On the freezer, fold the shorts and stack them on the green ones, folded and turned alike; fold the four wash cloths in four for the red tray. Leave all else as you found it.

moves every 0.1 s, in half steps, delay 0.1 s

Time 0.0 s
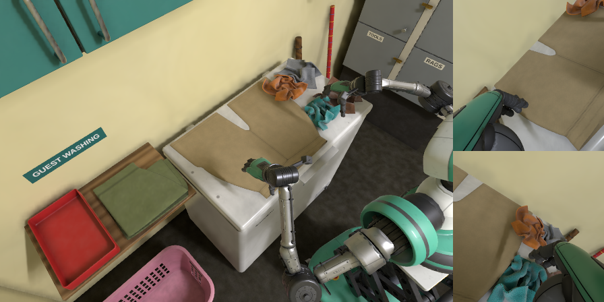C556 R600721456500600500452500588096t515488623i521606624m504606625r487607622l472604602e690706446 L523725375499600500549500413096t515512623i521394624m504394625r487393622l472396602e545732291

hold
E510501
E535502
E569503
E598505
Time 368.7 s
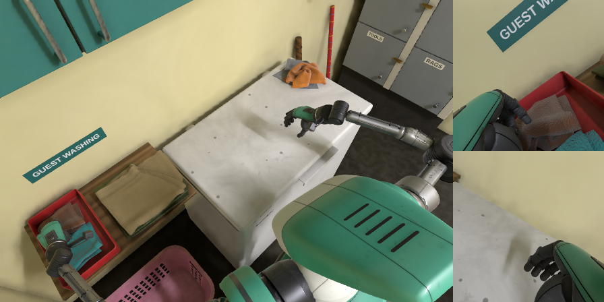C556 R558729432481598502439487578049t515515624i521579625m504579625r487580622l472582610e657688371 L342754343474590534561543433026t515482624i515424625m506456574r490460566l478460559e436709263

L513480489496500495500t500502500
L515474490498500496500t500502500i499498500
L515468490496500495500
L516462489497500493500i500498500
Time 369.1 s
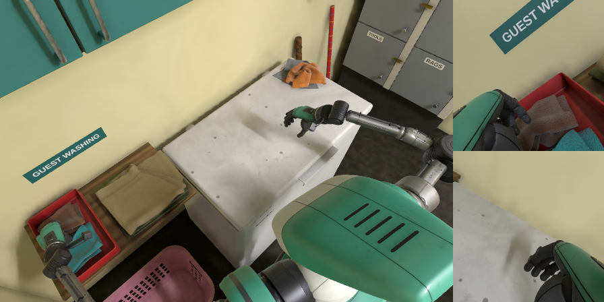C556 R558729432481598502439487578049t514515624i521579625m504579625r487580622l472582610e657688371 L345750341477592532562539431030t515484624i515422625m506456574r490460566l478460559e435705256

L515456490497500493500
L517454491495502492500t500501500
L519450492495502492500
L517452491497500493500
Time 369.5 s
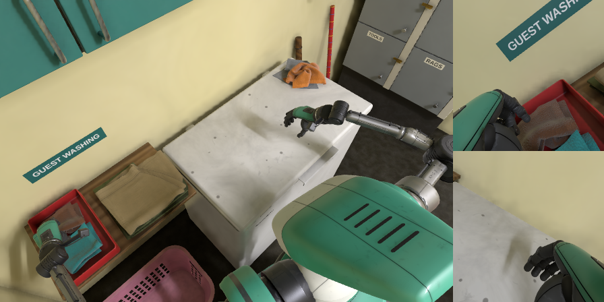C556 R558729432481598502439487578049t515515624i521579625m504579625r487580622l472582610e657688371 L349740338482594529563533430032t515485624i515421625m506456574r490460566l478460559e435699251

L510468495499500495500
L504488498
hold
hold
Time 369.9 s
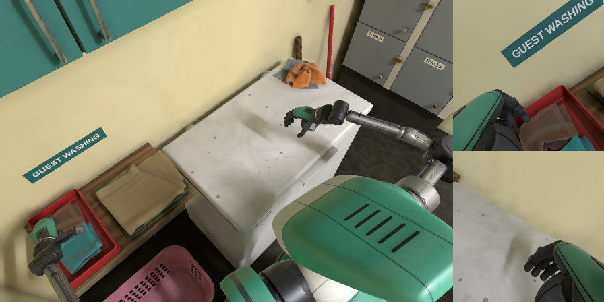C556 R558729432481598502439487578049t515515624i521579625m504579625r487580622l472582610e657688371 L351735337485595528564531430032t515485624i515421625m506456574r490460566l478460559e435697250

hold
L491512518496498500500
L482524538488494500500t501499500
L481530547487494499500t501494500i501505500m500500499
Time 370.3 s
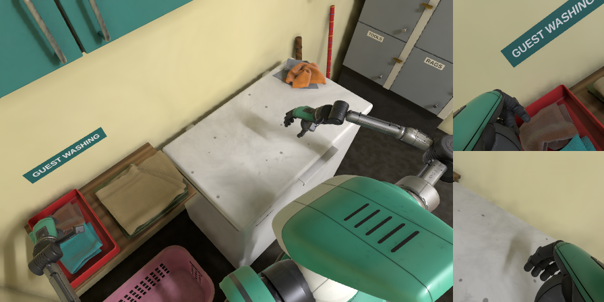C556 R559729432481598502439487578049t515515624i521579625m504579625r487580622l472582610e657688371 L350737340485596526565529430032t515485624i515421625m506456574r490460566l478460559e434700256

L481530542488494500500t500498500i500502500m499500500
L484528535491496499500t500493499i500507499m500500499
L488526528493496500500t500501500i499500500m500500501
L490526520495496501500
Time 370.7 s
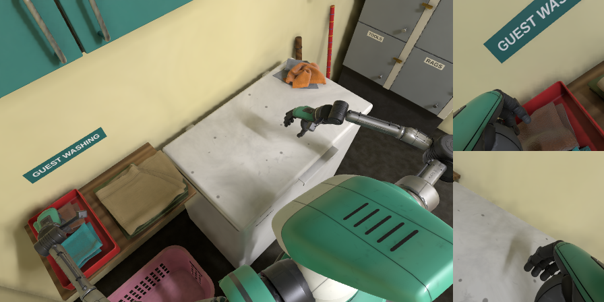C556 R558729432481598502439487578049t515515624i521579625m504579625r487580622l472582610e656688371 L346744348486597517568522430024t515480624i515426625m506456574r490460566l478460559e434703270

L494528513t500502500
L496530507497498501500t500501500
L498532503
L499532502
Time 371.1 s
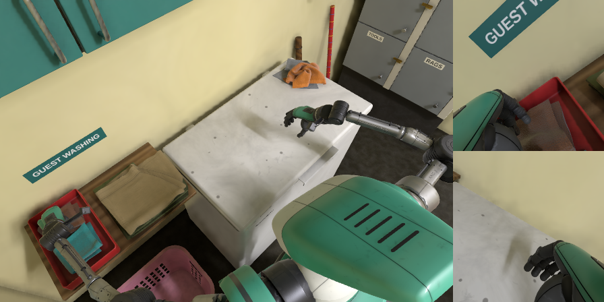C556 R558729432481598502439487578049t515515624i521579625m504579625r487580622l472582610e657688371 L345750350485598515569521431027t515482624i515424625m506456575r490460566l478460559e434705275

L500532500t500499500i500501500
L500526500
L498518499t500497500i500503500
L499508502t500495499i501505499m500500499
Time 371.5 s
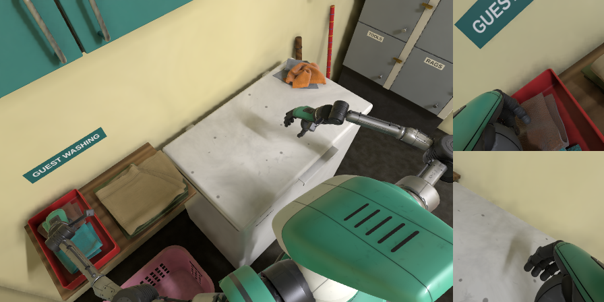C556 R558729432481598502439487578049t515515624i521579625m504579625r487580622l472582610e657688371 L344756350485598514569521431026t515482624i515424625m506456575r490460566l478460559e435707277

Lt501482496i502518496m500500497r500499498l501500499
L499500502t503470491i504530491r500500497l501500497
L500500500t504466487i505533487m500500497
L500500500t502477492i503521492m500500497r500500497
